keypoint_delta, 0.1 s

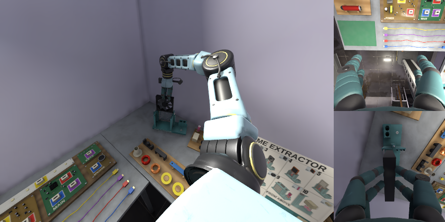R 2 399 617, -1 100 -1, -23 -1 -97, 19, tips 19 -17 130, 19 18 131, -19 18 131, -19 -17 130. L -508 288 -179, 0 100 0, 62 0 79, 112, tips 19 66 131, 19 -66 131, -19 -66 131, -19 66 131. Base. Head -52 40. Camera 672, 0 65 76, 100 0 0

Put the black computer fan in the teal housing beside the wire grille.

R500507499497500487504500515t500519493i500469483m500469484r500530484 L500500500 B500500500 E500500
